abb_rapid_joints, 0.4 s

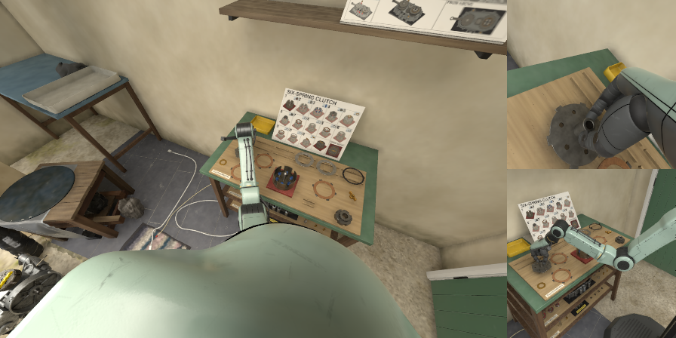R joints -31 28 87 -5 -80 8, 630 346 66, 0 0 -100, 92 39 0, 7, tips 19 37 149, 21 75 150, 8 52 77, -14 50 69. Torso joints 611. Base. Camera 58 21 767, 53 25 -81, 43 -90 0
MoveAbsJ [-31.4,28.1,87.1,-5.0,-79.7,8.0], vmax, fine, tool0;
g_MoveTo 7.2;
Set_thumb [19.5,37.2,148.5];
Set_index [21.1,74.8,149.9];
Set_middle [8.5,52.2,76.6];
Set_ring [-13.7,50.0,68.7];
Set_torso [610.6];
Set_base [0.0,0.0,0.0];

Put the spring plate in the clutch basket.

MoveAbsJ [-27.8,25.0,98.6,-3.5,-88.1,5.3], vmax, fine, tool0;
g_MoveTo 0.0;
Set_thumb [20.6,49.3,145.5];
Set_index [22.8,62.9,146.2];
Set_middle [8.5,54.3,76.0];
Set_ring [-13.7,51.9,67.0];
Set_base [0.0,0.2,0.0];
